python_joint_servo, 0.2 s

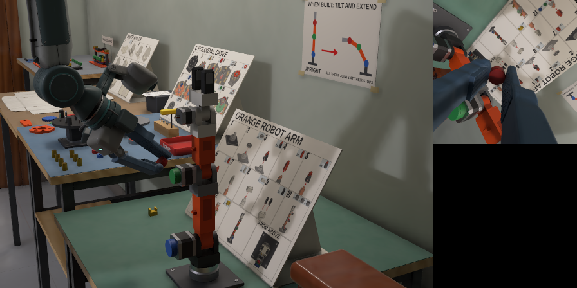R joints 43 47 129 134 48 -115, 505 -268 241, 77 0 -64, 56 47 68, 20. Torso joints 300. Base. Camera 122 -1259 567, 44 86 -27, 89 -45 0
arm.servo_j([0.759, 0.823, 2.256, 2.346, 0.836, -1.999])
arm.gripper.move(0.020)
torso.move(0.300)
base.move(0.000, 0.000, 0.000)

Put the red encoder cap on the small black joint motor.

arm.servo_j([0.852, 0.836, 2.267, 2.285, 1.005, -1.774])
arm.gripper.move(0.000)
